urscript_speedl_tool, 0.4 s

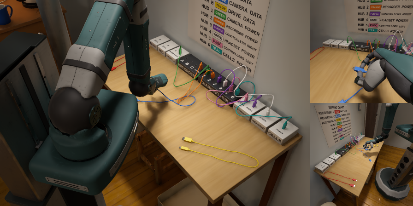R -49 813 981, -29 77 57, 89 -1 46, 2, tips 18 34 106, 19 58 108, 6 46 62. Base. Camera 897, -3 68 73, 100 5 0

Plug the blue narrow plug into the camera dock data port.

speedl(in_tool([-0.001, 0.001, 0.000, 0.00, 0.00, 0.00]), a=5)
rq_move(255)
set_thumb([0.000, 0.000, 0.000])
set_index([0.000, 0.000, 0.000])
set_middle([0.000, 0.000, 0.000])
set_base([0.000, 0.000, -0.349])
